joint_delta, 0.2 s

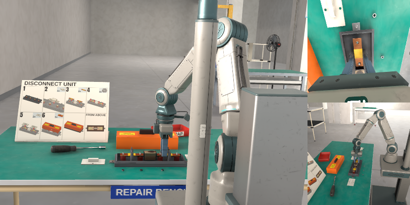R joints 10 23 38 122 -21 41 -47, 436 157 895, 0 0 -100, -100 2 0, 32. Torso joints 468. Base. Camera -860 358 1339, 98 -12 -18, -11 -99 4

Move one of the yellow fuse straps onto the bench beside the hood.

R498502498502497496503500 B500500500
